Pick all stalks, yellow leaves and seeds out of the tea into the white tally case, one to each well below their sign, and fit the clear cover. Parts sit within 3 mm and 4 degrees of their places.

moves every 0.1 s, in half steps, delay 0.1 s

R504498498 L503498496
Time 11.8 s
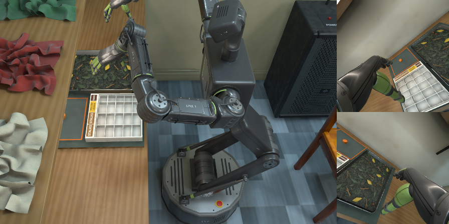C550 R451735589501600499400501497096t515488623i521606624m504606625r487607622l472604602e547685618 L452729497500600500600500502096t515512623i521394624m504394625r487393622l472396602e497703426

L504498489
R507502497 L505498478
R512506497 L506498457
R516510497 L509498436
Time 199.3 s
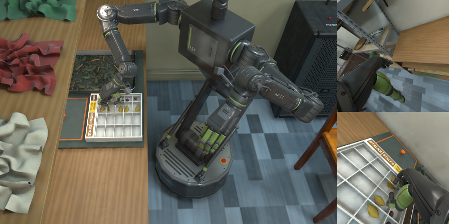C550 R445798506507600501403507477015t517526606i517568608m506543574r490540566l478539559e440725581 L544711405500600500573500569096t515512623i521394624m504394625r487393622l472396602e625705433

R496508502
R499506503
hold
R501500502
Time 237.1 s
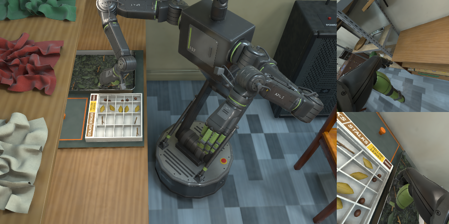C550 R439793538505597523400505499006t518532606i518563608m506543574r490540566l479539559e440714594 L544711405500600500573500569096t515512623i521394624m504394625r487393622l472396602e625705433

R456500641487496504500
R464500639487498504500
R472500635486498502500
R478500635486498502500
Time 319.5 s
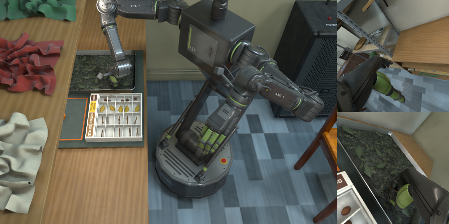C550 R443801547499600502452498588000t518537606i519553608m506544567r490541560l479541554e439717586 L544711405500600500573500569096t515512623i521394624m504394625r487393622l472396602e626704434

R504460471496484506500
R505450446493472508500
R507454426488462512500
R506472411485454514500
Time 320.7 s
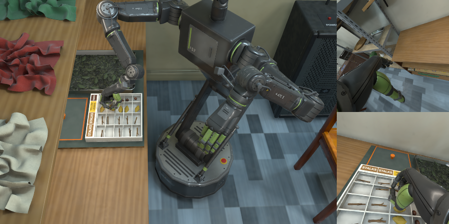C550 R446791489499591458400503508000t518537606i519553608m506544566r490542559l479541554e442712567 L545711405500600500573500569096t515512623i521394624m504394625r487393622l472396602e625704434

R499500465489480501500
R500498487493490499500
R501498497
R499498503
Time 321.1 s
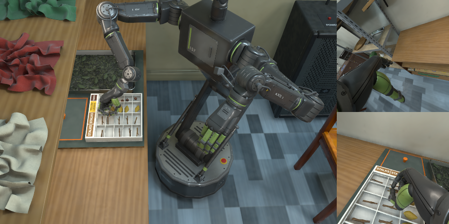C550 R447791485503589455400503501000t518537606i519553608m506544566r490542559l479541554e441712568 L544711405500600500573500569096t515512623i521394624m504394625r487393622l472396602e626704434

hold
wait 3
R499500503
hold
hold
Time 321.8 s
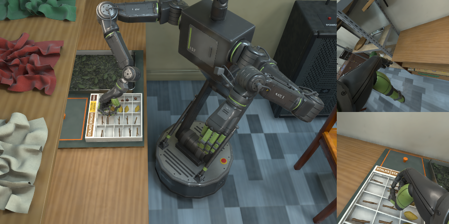C550 R446791485503589454400503501000t518537606i519553608m506544566r490542559l479541554e441713568 L545711405500600500573500569096t515512623i521394624m504394625r487393622l472396602e626704434

hold
R501498493
R502498481
R503498465
R502496453
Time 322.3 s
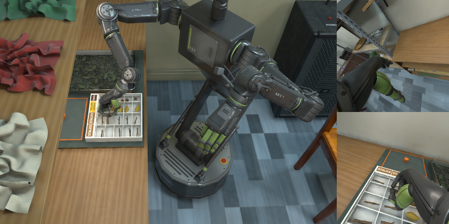C550 R447791481503589454400503501000t518537606i519553608m506544566r490542559l479541554e442713564 L544711406500600500573500569096t515512623i521394624m504394625r487393622l472396602e626704434

R503496445
R504498447
R503498461
R502500477
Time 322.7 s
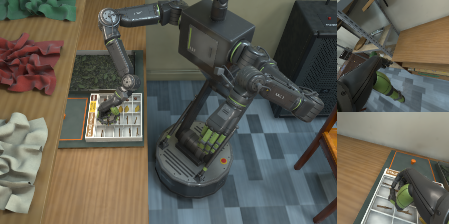C550 R447791470503589455400504501000t518537606i519553608m506544566r490542559l479541554e445714555 L545711405500600500573500569096t515512623i521394624m504394625r487393622l472396602e626704434

R500514491
R500528500e506516484
R499536503
R500534500
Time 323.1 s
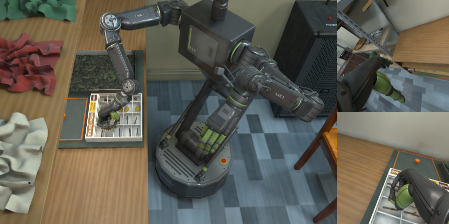C550 R447796468503589455400503501000t518537606i519553608m506544566r490542559l479541554e447717552 L544711406500600500573500569096t515512623i521394624m504394625r487393622l472396602e626703434

R501522502
R500504504
R500498504
hold
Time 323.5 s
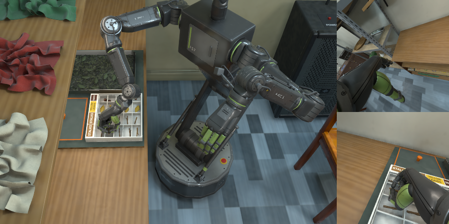C550 R447800468503589454400504501000t518537606i519553608m506544566r490542559l479541554e447719552 L545711405500600500573500569096t515512623i521394624m504394625r487393622l472396602e626703434

hold
hold
Rt500502499i500498499
Rt500500499i500499500
Rt500498500i500502500
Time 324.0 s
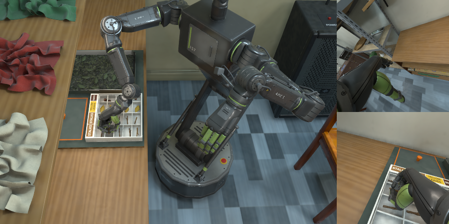C550 R447800468503589454400504501000t517537606i519553608m506544566r490542559l479541554e447719551 L545711405500600500573500569096t515512623i521394624m504394625r487393622l472396602e626703434

Rt500495501i500505500
Rt500493502i499510500m500500502r500500502l500499501
Rt500496500m500499505l500498503
Ri499504500m500499505
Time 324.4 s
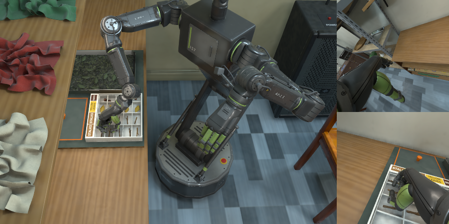C550 R447800468503589454400504501007t517531607i519561608m506544569r490542560l478540555e447719551 L545711405500600500573500569096t515512623i521394624m504394625r487393622l472396602e626703434

Rm500500505r500500502l501499503
Rm500500503l500500502
Rr499500502l500500502
R499496503r499500502l500500502
R499492503
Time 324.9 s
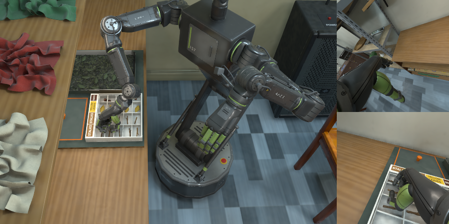C550 R447800468503589454400504501007t517531606i518562608m506543574r490542563l478539558e447719551 L545711405500600500573500569096t515512623i521394624m504394625r487393622l472396602e626703434

R502486504r500500502
R502482504r500499501
R501478502
R499470503r500499501
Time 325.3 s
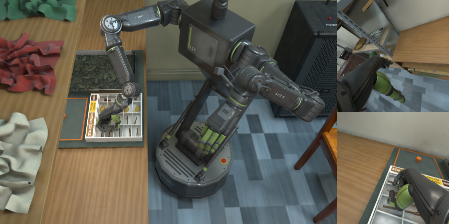C550 R447797468503589455400504501007t517531606i518562608m506543574r490541565l478539559e446717552 L544711405500600500573500569096t515512623i521394624m504394625r487393622l472396602e626703434

R499466503
R501466502
R501474502
R499486503
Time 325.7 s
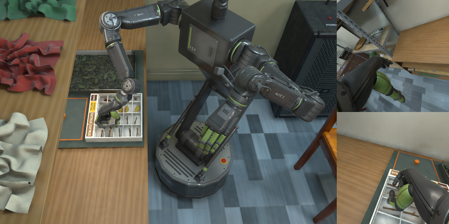C550 R447790468503589454400503501007t517531606i518562608m506543574r490540566l478539559e446713553 L545711405500600500573500569096t515512623i521394624m504394625r487393622l472396602e626703434

hold
hold
hold
Rt500500501i499502502m500500501
Rt501494508i498510511m499501511r500500503l501500501
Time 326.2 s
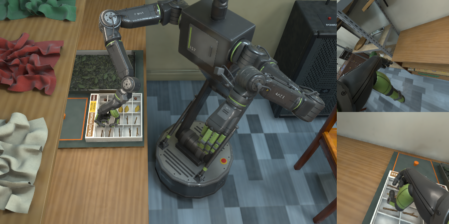C550 R447790468503589454400504501007t517531606i518563608m506543574r490540566l478539559e446713554 L544711405500600500573500569096t515512623i521394624m504394625r487393622l472396602e626703434

R502498504t501480517i497526517m498510532r500501525l501498514
Rt501466516i501535513m497538547r498526551l499510538
Rt499468508i505530504m498559537r496557550l493541546
Rt497477500i502516499m499551517r497558528l492562528
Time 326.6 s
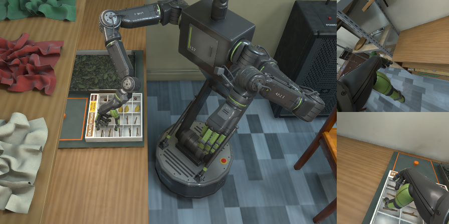C550 R447790468503589454400503501075t518499625i518600626m503578623r487565617l477550599e446713554 L545711405500600500573500569096t515512623i521394624m504394625r487393622l472396602e626703434

Ri503506498m501524501r500540504l495550505
Rm501509499r501518498l499527493
Rl500511495
Ri501503499
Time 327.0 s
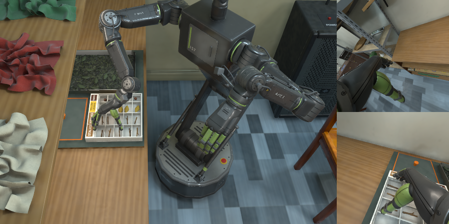C550 R447790468503589454400504501096t516488623i521603625m504606625r487607622l472604602e446713554 L545711405500600500573500569096t515512623i521394624m504394625r487393622l472396602e626703434

hold
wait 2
R487492506503500501500t499516501i500489500m500488500r500488500l500491505
R471484514507500501500m500487500
R449480522512502501500t500514500i500489499m500488500r500489500l501490505
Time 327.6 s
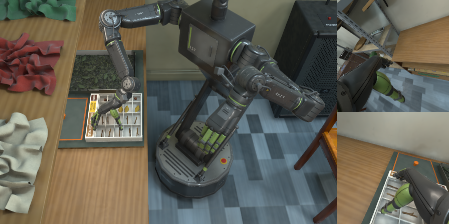C550 R446789468502590456400503501086t515497625i521596626m504599625r487599622l472599605e445712555 L545711405500600500573500569096t515512623i521394624m504394625r487393622l472396602e626703434

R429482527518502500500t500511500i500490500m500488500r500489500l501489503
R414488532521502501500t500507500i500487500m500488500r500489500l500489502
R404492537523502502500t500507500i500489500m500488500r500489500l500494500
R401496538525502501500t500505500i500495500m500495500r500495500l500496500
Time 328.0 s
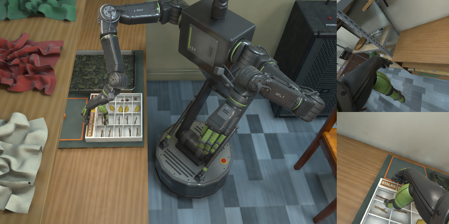C550 R429787474501595468400502503057t515511624i521581625m504584625r487585622l473584610e444708559 L544711405500600500573500569096t515512623i521394624m504394625r487393622l472396602e626703434

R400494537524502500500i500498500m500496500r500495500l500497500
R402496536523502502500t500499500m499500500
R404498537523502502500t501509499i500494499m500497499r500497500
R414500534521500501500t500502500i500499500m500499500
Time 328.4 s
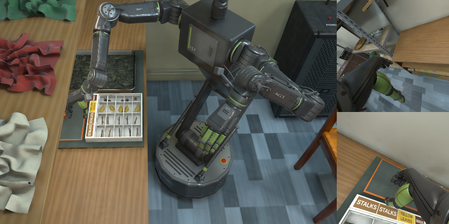C550 R407786482500599486400501504050t515514624i521578625m504579625r487579622l473581609e444709559 L544711405500600500573500569096t515512623i521394624m504394625r487393622l472396602e626704434

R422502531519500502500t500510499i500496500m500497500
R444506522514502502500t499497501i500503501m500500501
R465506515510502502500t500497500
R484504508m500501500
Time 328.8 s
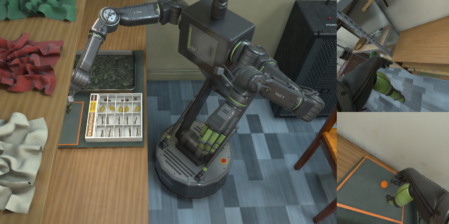C550 R392788488500600499400500505043t515519624i521576626m504577625r487578622l472581609e445713555 L544711405500600500573500569096t515512623i521394624m504394625r487393622l472396602e626704434

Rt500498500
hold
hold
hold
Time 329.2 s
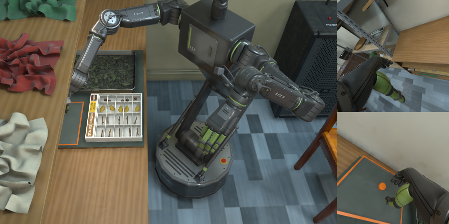C550 R391788488499600500400499505047t515516624i521578626m504578625r487578622l472581609e445713555 L544711405500600500573500569096t515512623i521394624m504394625r487393622l472396602e626704434

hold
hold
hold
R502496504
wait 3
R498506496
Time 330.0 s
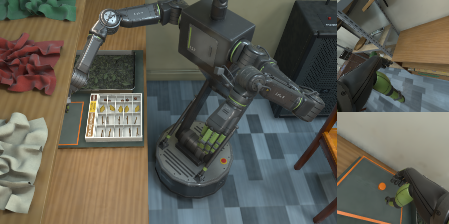C550 R391788489499600500400499505047t515516624i521578626m504578625r487578622l472581609e445713555 L545711405500600500573500569096t515512623i521394624m504394625r487393622l472396602e626704434

R496514491
R492524484
R488532479
R490536483
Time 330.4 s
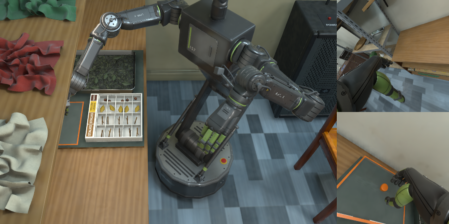C550 R389792486500600500400500505047t515516624i521578626m504578625r487578622l472581609e448719549 L544711405500600500573500569096t515512623i521394624m504394625r487393622l472396602e626704434

R492536488500500500500
R497526495
R501516502
R500506504
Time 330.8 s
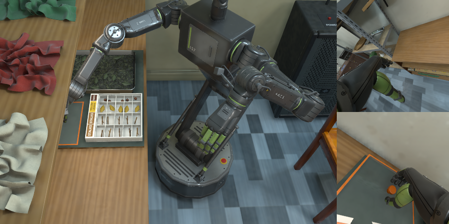C550 R388799483500600500400500505047t515516624i521578626m504578625r487578622l472581609e451725544 L544711405500600500573500569096t515512623i521394624m504394625r487393622l472396602e626704434

hold
hold
hold
Rt500505500i500494500m500495500r500495500l500496500
hold
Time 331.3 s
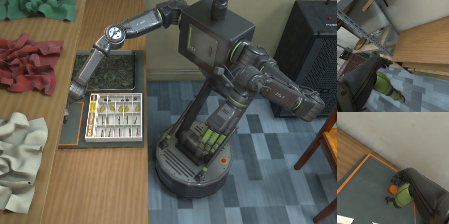C550 R388800483500600500400500505045t515517624i521577626m504577625r487577622l472580609e451725544 L545711405500600500573500569096t515512623i521394624m504394625r487393622l472396602e626704434

R502498504t500505500i500494500m500495500r500494500l500496500
Rt500504500i500493500m500495500r500494500l500496500
Rt500504500i500493500m500495500r500494500l500496500
Rt500504500i500493500m500495500r500494500l500496500
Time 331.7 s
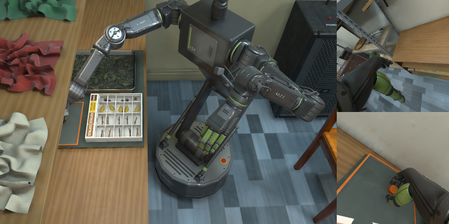C550 R388800483500600500400500505031t515522625i521567626m504570625r487569622l472574609e451725544 L545711405500600500573500569096t515512623i521394624m504394625r487393622l472396602e626704434

Rt500505500i500493500m500495500r500494500l500495500
Rt500505500i500493500m500495500r500494500l500495500
Rt500505500i500493499m500495500r500494500l500495500
Rt500501500i500498499m500495500r500494500l500495500
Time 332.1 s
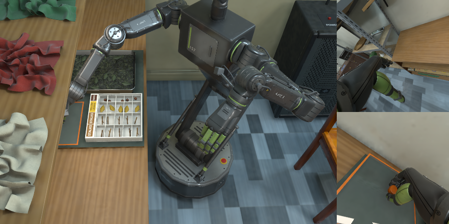C550 R388800483500600500400500505020t515527625i521561626m504564625r487562622l472568609e451725544 L544711405500600500573500569096t515512623i521394624m504394625r487393622l472396602e626704434

Rm500495500r500494500l500495500
Rt500504499i500497499m500500499r500495499l500490500
Rt500509498i500494499m500500499
Rt501513497i500492498m500499499
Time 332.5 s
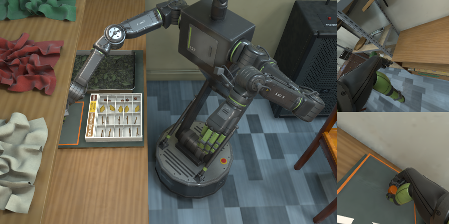C550 R388800483500600500400500505018t515528625i521560626m504562625r487555621l472558610e451725544 L544711405500600500573500569096t515512623i521394624m504394625r487393622l472396602e626704434

Rt501511497
Rm500497499
Ri499492498m500496499r500499500
Rt501509498
hold
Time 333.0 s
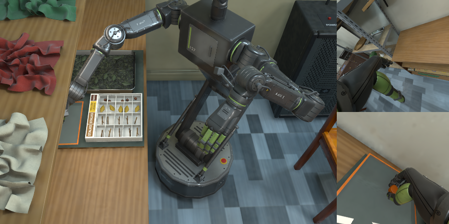C550 R388800483500600500400500505015t515529624i521558626m504561625r487554621l472556609e451725544 L544711405500600500573500569096t515512623i521394624m504394625r487393622l472396602e626704434

Rt501510498
hold
R502494504t501511497i500492497
hold
R502494504
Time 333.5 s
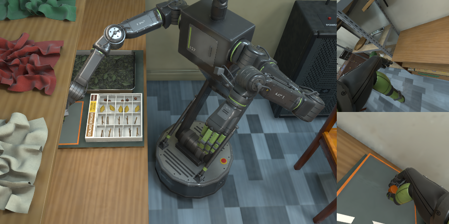C550 R388800483500600500400500505014t515530624i522558626m504561625r487554621l472556609e451725544 L544711405500600500573500569096t515512623i521394624m504394625r487393622l472396602e626704434

hold
hold
R502488504
R502478504
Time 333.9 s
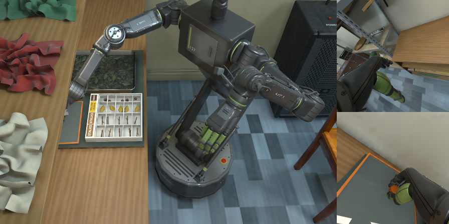C550 R388799483500600500400500505013t515531624i522557625m504561625r487554621l472556609e451724545 L544711405500600500573500569096t515512623i521394624m504394625r487393622l472396602e626704434

R502466504
R504456505
R512450507t501509498i499494498m501496498
R524454508
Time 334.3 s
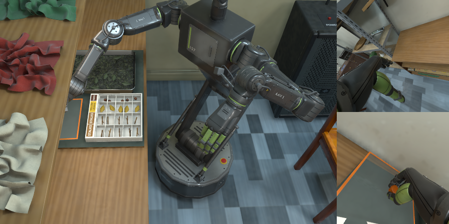C550 R389791483500600500400500505013t515531624i522557625m504561625r487554621l472556609e449718548 L544711405500600500573500569096t515512623i521394624m504394625r487393622l472396602e626704434

R545464510
R563474512
R578486514e493462523
R585494515e496470515
